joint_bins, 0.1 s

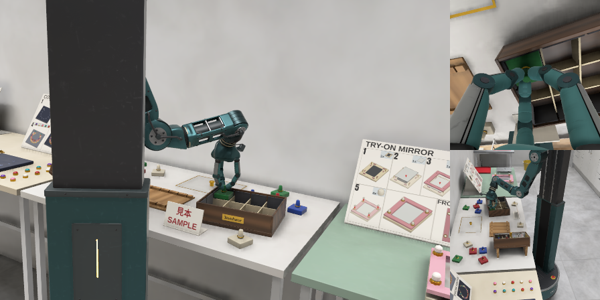R joints 74 15 89 41 -100 100, 252 -354 86, 0 0 -100, -97 -25 0, 7, tips 0 -10 152, 12 7 152, -10 6 152. Torso joints 823. Base. Camera -1128 -170 538, 97 -13 -23, -12 -99 6

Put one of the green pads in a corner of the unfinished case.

128 128 127 128 129 127 0 128 128 128 128 128 128 128 128 128 128 128 128 128
